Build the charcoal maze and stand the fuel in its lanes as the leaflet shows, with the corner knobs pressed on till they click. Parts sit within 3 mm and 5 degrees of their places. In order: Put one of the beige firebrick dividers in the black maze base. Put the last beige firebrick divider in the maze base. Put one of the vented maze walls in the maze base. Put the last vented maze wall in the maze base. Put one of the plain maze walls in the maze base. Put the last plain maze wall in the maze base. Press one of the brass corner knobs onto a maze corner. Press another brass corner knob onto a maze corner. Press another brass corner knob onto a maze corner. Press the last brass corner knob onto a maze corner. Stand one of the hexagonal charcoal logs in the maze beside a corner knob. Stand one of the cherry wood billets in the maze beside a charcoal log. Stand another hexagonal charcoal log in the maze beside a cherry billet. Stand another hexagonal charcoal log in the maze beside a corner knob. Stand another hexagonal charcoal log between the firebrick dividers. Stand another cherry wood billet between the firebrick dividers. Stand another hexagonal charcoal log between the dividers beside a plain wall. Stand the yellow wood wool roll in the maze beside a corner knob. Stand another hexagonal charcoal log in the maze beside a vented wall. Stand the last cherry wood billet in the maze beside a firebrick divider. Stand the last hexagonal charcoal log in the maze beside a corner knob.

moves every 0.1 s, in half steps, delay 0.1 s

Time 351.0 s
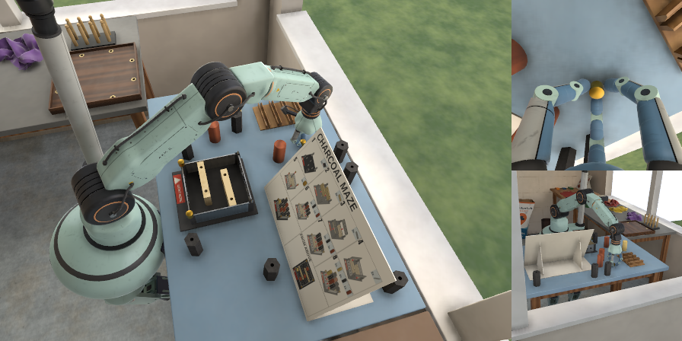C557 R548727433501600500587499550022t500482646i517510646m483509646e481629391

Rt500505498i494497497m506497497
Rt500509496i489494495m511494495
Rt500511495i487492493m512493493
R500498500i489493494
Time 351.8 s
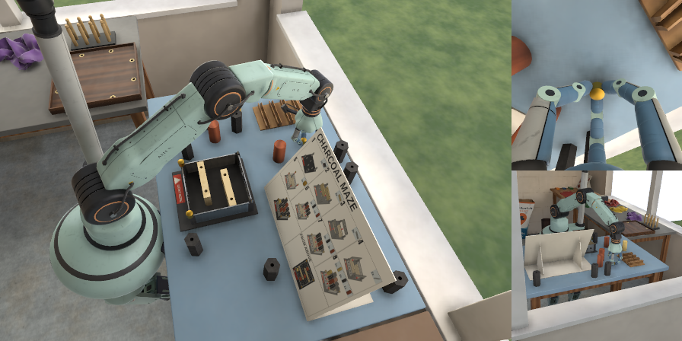C557 R548723433500600500587500550014t500485646i514508645m488507645e480627391

R471410489500492500500
R449418479500486500500
R428440471500482500500
R413464467498478501500
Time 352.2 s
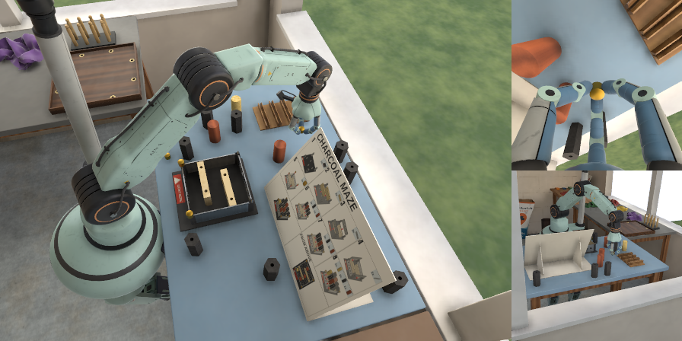C557 R542705431501600501584499555014t500485646i514508645m488507645e473614386

R404480462499476503500
R401488461499476503500
R401492461499476503500
R399492462498476501500
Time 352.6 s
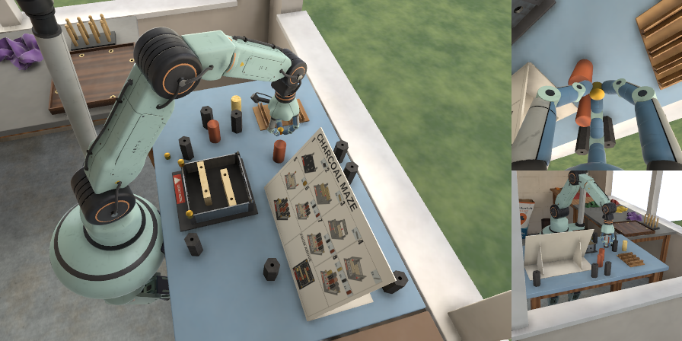C557 R522700423501600501573499568014t500485646i514508645m488507645e458599378

R399492462498474501500t500509496i490492494m510494494
R401494461499474503500
R412506465499478503500
R426520472499482503500
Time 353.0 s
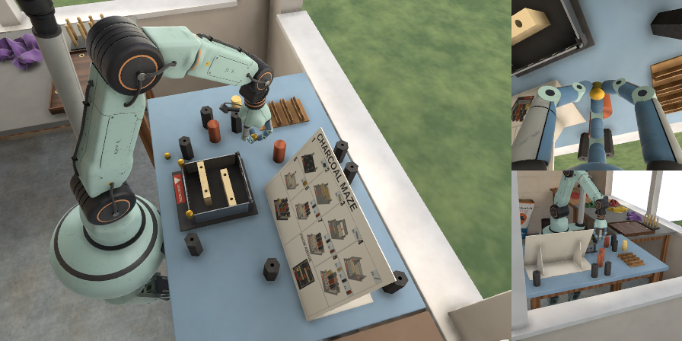C557 R500699415501600500559499581014t500485646i514508645m488507645e444588369

R452530482499488503500
R481532493
R495522498
hold
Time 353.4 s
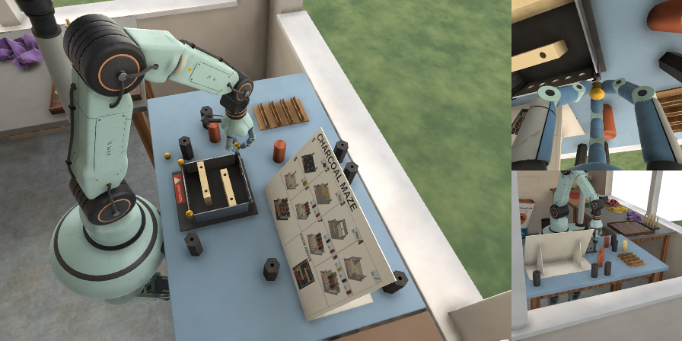C557 R490704411501600500551500586014t500485646i514508645m488507645e440586367

R500500500
hold
hold
hold
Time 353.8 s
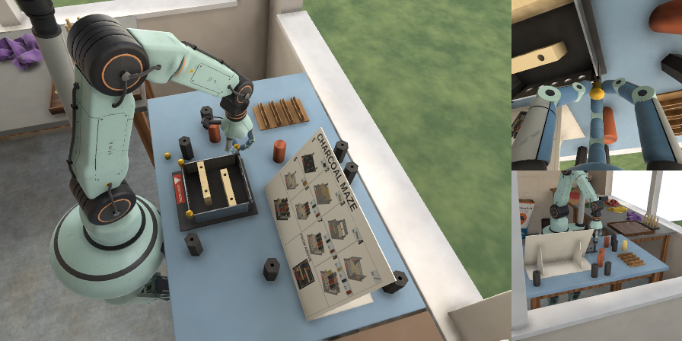C557 R489705411500600500552500586014t500485646i514508645m488507645e440587367

R501504502500500496500t500514493i484490490m515491490
R502510504499500494500t500518490i479487486m520488486
R502514504t500520488i476485483m523486483
R501516502t500521488i475485482
